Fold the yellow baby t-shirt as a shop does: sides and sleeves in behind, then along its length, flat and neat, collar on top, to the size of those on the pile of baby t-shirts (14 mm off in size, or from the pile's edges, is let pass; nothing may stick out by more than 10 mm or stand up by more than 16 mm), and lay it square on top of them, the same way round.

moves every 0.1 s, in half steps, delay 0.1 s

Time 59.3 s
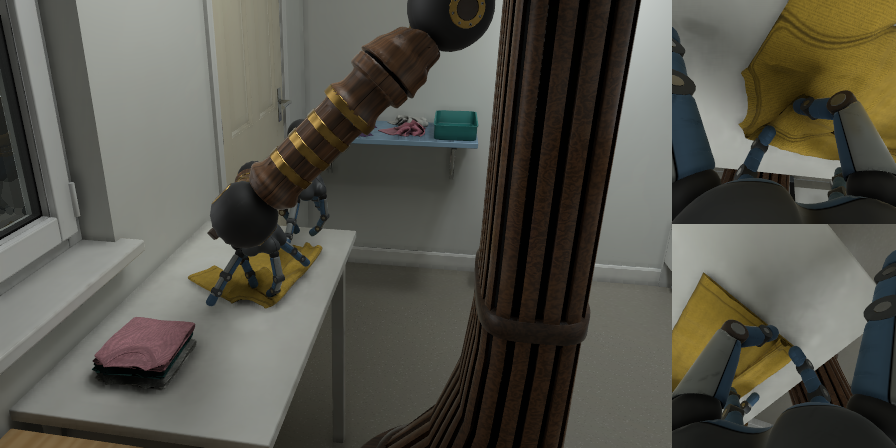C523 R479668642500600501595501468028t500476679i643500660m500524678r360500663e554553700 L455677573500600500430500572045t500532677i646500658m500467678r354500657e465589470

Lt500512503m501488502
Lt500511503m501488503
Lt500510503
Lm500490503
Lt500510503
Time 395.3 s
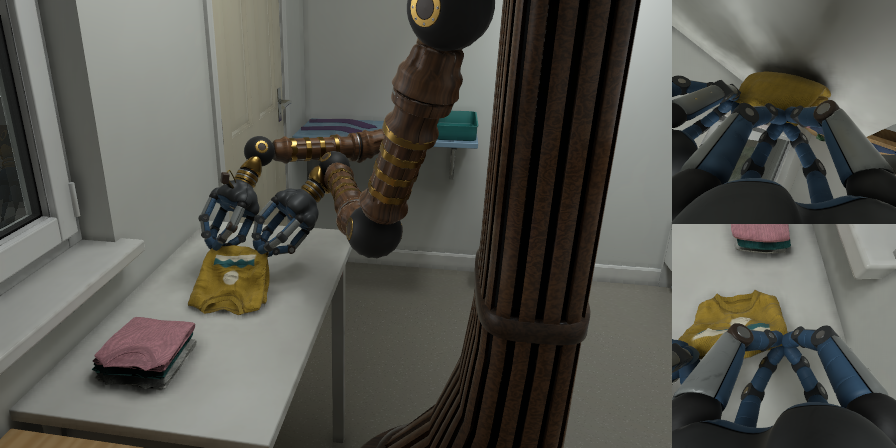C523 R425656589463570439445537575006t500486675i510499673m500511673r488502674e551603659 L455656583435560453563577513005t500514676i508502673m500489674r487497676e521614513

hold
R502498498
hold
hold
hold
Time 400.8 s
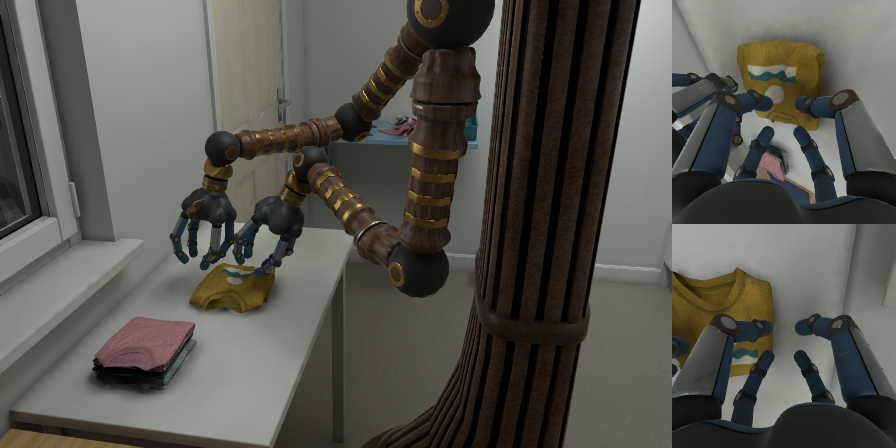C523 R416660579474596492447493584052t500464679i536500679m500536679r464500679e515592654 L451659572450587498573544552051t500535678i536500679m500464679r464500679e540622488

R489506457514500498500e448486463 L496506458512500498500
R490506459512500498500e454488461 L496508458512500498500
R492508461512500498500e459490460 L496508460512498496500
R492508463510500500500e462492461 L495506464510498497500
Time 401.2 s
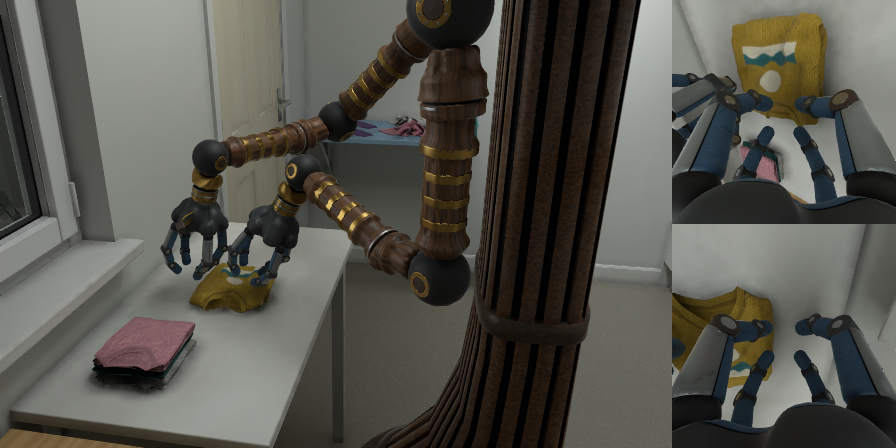C523 R414662570476597501447486583052t500464679i536500679m500536679r464500679e504589645 L450661563452588507574536556051t500535678i536500679m500464679r464500679e548622481

R495508466510500500500 L495508466510500497500
R496508472508500499500 L497508470508500497500
R496506476506500499500 L499506478506500499500
R498502488 L500502486
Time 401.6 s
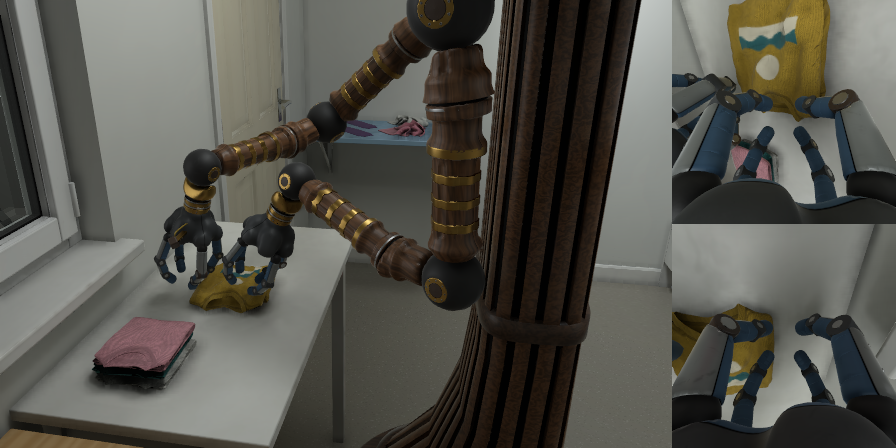C523 R412664564477597508447480582052t500464679i536500679m500536679r464500679e497588637 L449663557455588512575531558051t500535678i536500679m500464679r464500679e554622477

hold
hold
L502500502
hold
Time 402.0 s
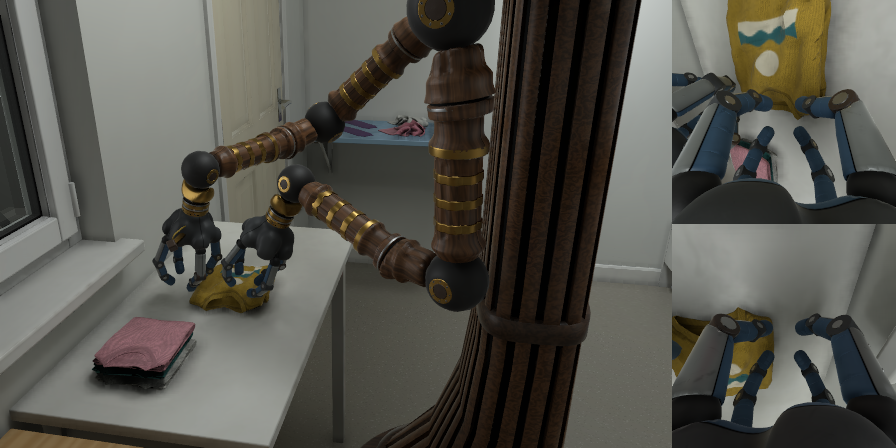C523 R412664563477597509447480582052t500464679i536500679m500536679r464500679e496588636 L449663556455588513575530559051t500535678i536500679m500464679r464500679e555622476

hold
hold
R502500500 L502500502
hold
hold
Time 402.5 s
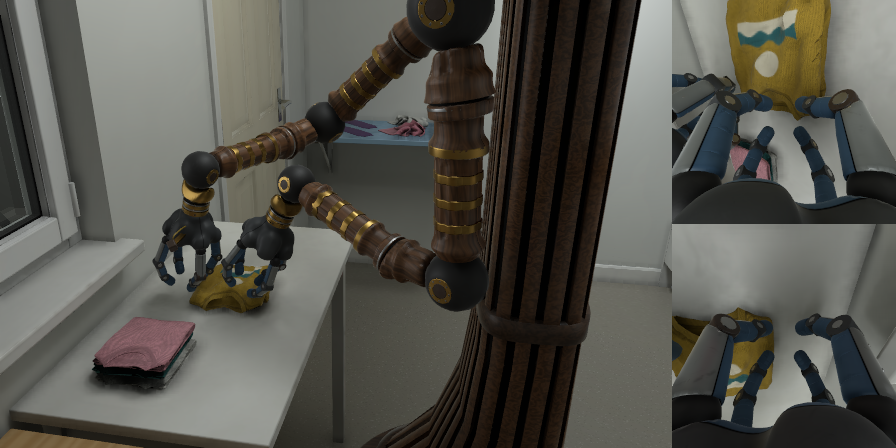C523 R412665563477597509447480582052t500464679i536500679m500536679r464500679e496588636 L449663556455588513575530559051t500535678i536500679m500464679r464500679e555622476

hold
R502506498502500500500 L502506498504500499500
R501514496 L501514496506500499500
R501518494 L503520495
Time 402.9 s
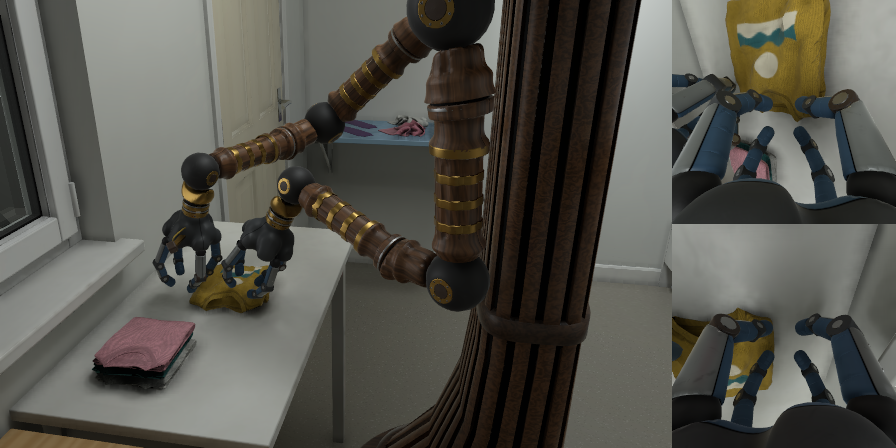C523 R412666563477597510447479582052t500464679i536500679m500536679r464500679e496588635 L449664556455588514575529559051t500535678i536500679m500464679r464500679e555622476

R501518494 L504520499
R501518494 L502520500
R501518496e495498493 L502518500
R502518498 L502518500
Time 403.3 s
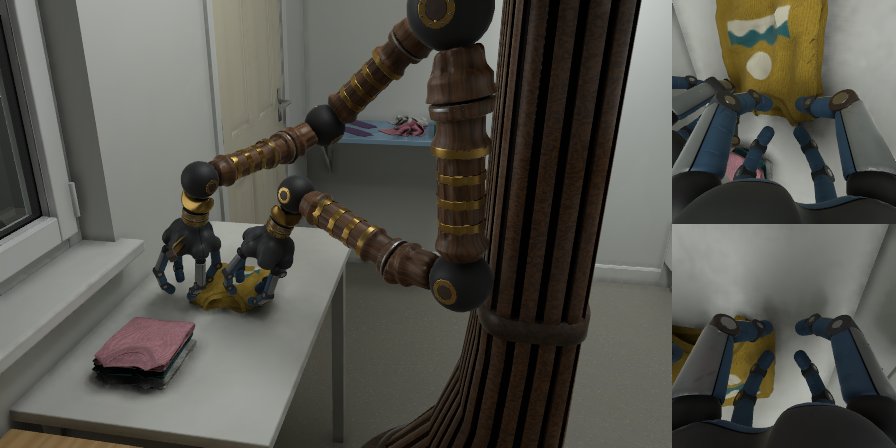C523 R411670562477597510447479582052t500464679i536500679m500536679r464500679e496589633 L449669556455588515575528559051t500535678i536500679m500464679r464500679e557622475

R502518500 L502518500
R502516500 L502514500
R502512500 L502512498
R502510500 L502510498
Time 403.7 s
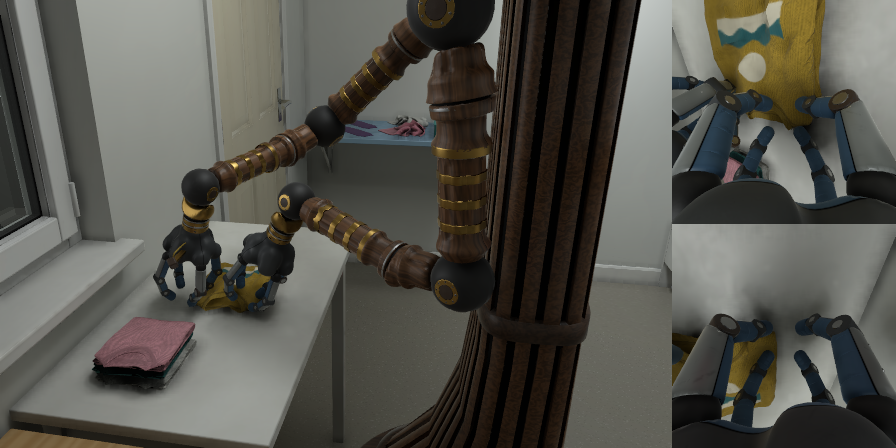C523 R411674562477597510447479582052t500464679i536500679m500536679r464500679e496590632 L449673556455588515575528559051t500535678i536500679m500464679r464500679e557622475

R502508500 L502508500t500501501
R502504500 L502506500
R502504500 L500506500
Rt500499500r500499501 Lt500504502
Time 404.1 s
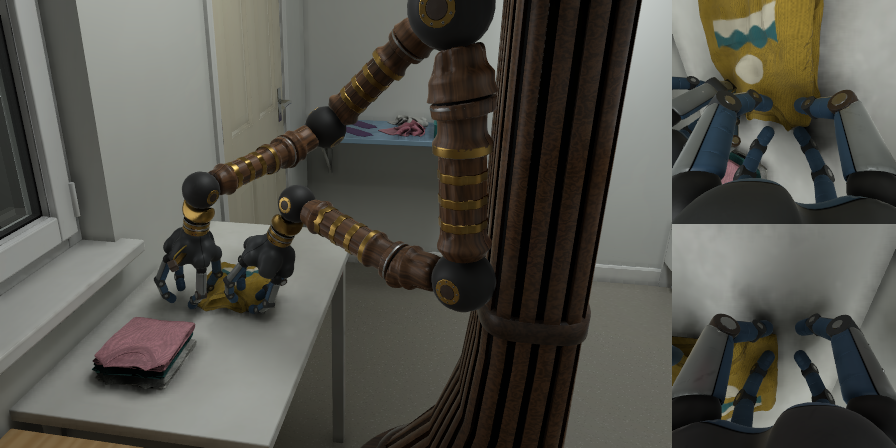C523 R412675562477597510447479582051t500465679i536500679m500536679r464501678e496590631 L449674556455588515575528559049t500533678i536500679m500464679r464500679e558622475

L500504498
Lt500505502
Rt500498501r499499501
Lt500506502
Lt500506503
Rt500498501r498498501 Lt500506503
Lt500507503
Rt500497501
hold
L502504498500500500500t500507503
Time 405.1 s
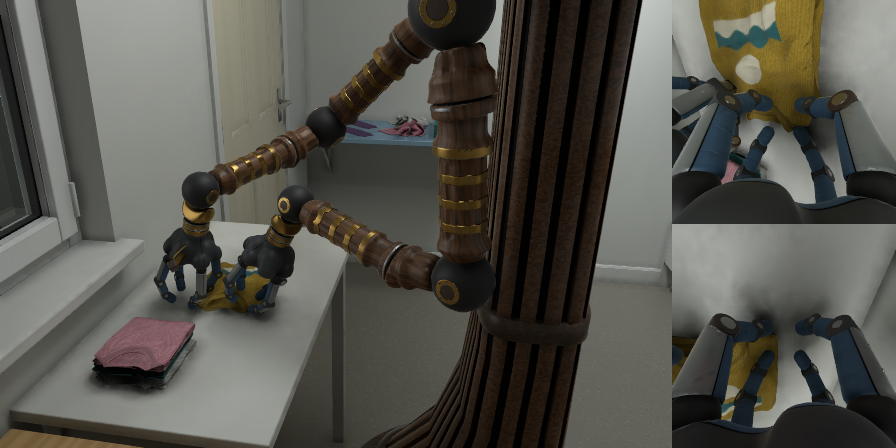C523 R412676562477597510447479582051t500465678i536500679m500536679r465500679e496590631 L449674556455588516575528559050t500534678i536500679m500464679r464500679e557622475

Rt500501501i497500500m500498500r501499500 L502504498502500500500t500502502i498500500m500502500r502500500
R504502499t500501500i497500499m500497499r503500499 L502506500504500499500t500499500i497500499m500503499r503500499
R507504503t500505498i492500497m500493497r508500497 L504506501t500494498i491500497m500509497r509500497
R507504505t500508496i488500495m500488495r513500495 L506506501t500491496i486500494m500514494r514500494
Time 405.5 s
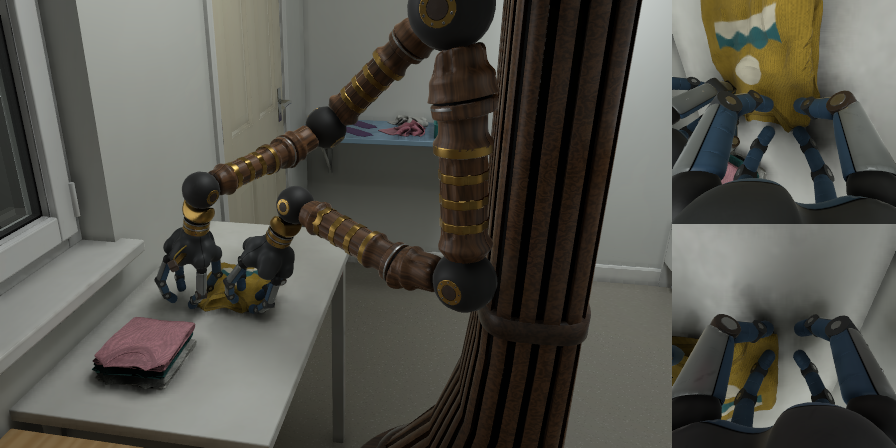C523 R412676562477597510447479582048t500466678i533500678m500534678r467500678e496590631 L449674556456588518576525560046t500532678i534500678m500467678r466500678e558622475

R507502503502500500500t500508497i487500495m500487495r513500495 L507504503500498502500i488500495m500512495r513500495
R507500503 L507504503502500502500t500495498i492500497m500508497
R507500503t500504499r505500498 L506502501504500499500
R507500503502500502500i497500499m500497499r503500499 L506502501t500498500i498500500m500502500r502500500
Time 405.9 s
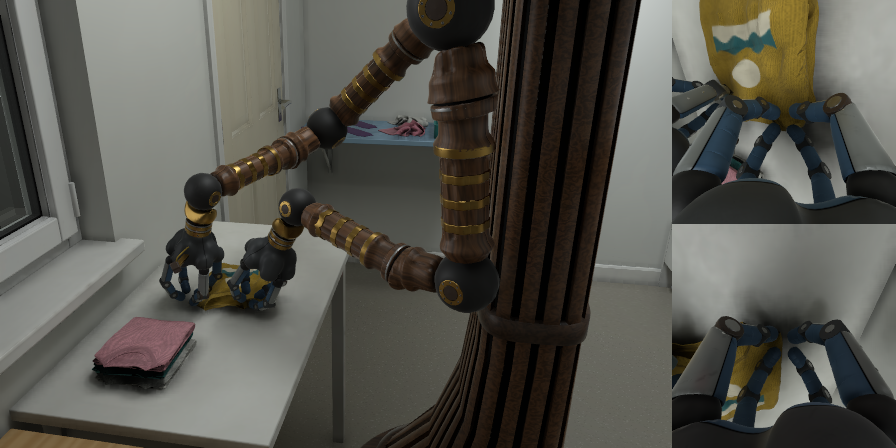C523 R413677563477597510447479582026t500475675i520500673m500521673r480500673e497591632 L450675557456588519576525560023t500523674i520500673m500480673r480500673e559622474

R507500503504500499500t500503500m500498500r503500500 L507502503502500500500i498500500m500502500r502500500
R507500503i498500500m500498500 L507504503504500499500t500499500
R507500503502500500500t500502500i498500500m500498500r502500500 L506504501504500499500t500499501i498500500m500502500r503501500
R507502503t500502500i497500500m500497500r503500500 L506502501504500499500t500499501i498500500m500502500
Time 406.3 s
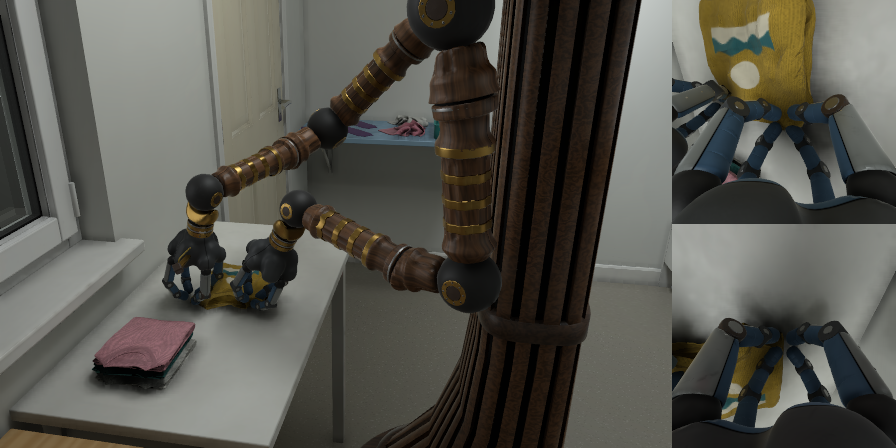C523 R414677563478597512447478581021t500478675i518500673m500519673r483500673e497591632 L451676557457588521576523562019t500520674i518500673m500482673r482499673e560621474

R506502501504500499500t500499501i502500502m500502502r498500502 L507502503506500499500t500499501i498500500m500502500
R506502501t500497502i505500503m500505503r495500503 L507504503508500499500t500499500i497500499m500503499r503501499
R506502501504500499500t500497502 L506506501506500499500t500499500m500503499
R507502503t500498502i501500501m500501501r499499501 L504504501504500499500i498500500
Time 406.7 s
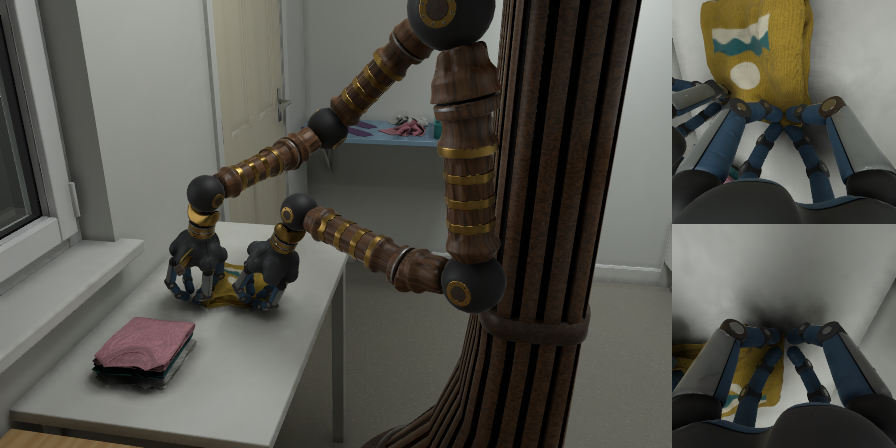C523 R415677564478597514447476581021t500479675i520500675m500520675r482501675e497591632 L452676558457587525576519563013t500517673i516500672m500484673r485499673e561621473

Rt500499501i498500499m500498499r502499499 Lt500500501i498500500m500502500r502501500
Rt500500501i496500499m500496499r504500499
Rt500501500i495500498m500495498r505500498 Lt500500501i498500500m500502500r502501500
Rt500502500i494500498m500494498r505500498 Lr503501499
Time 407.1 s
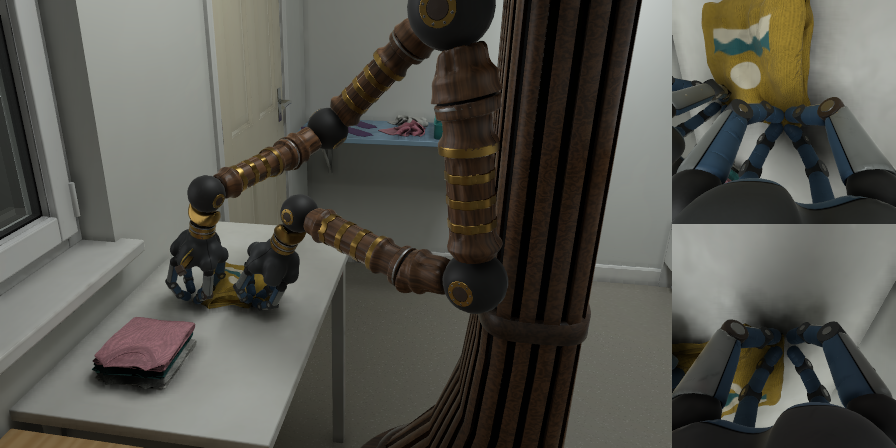C523 R415677564478596515446476581018t500481675i518500674m500519674r483501674e498591632 L452676558457587526576518563011t500516673i514500672m500486673r486499673e562621473

R502502500t500503500i495500498m500494498r505499498 Lt500499501i498500500m500503499
Rt500502499i496500498
Rt500502499i497500499m500497499r503500499 Lt500499500i498500499m499503499r503501499
Rr503500499 Lt500499500i498500499m499504499r504501499
Rt500499502i502500502m500502502r499500502 Lt500498500
